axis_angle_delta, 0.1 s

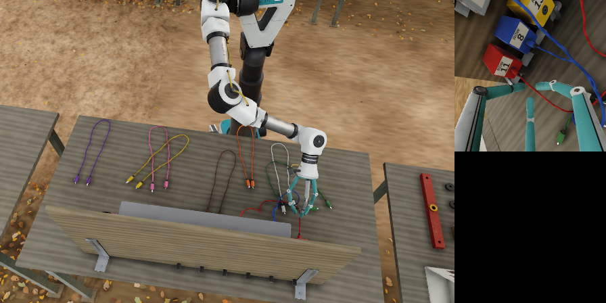R 743 -7 128, 67 -24 -70, -66 24 -72, 25, tips 0 -18 200, 16 9 199, -17 10 199. Base. Camera 1186 -474 1426, -50 16 -85, 23 97 5

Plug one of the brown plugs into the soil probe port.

position: -6.7 1.0 0.6; rotation: -0.21 0.33 -0.92 1.4; gripper: 2.5; thumb: 0.0 0.0 0.0; index: 0.0 0.0 0.0; middle: -0.1 0.1 0.1
base: 0.0 0.0 0.0
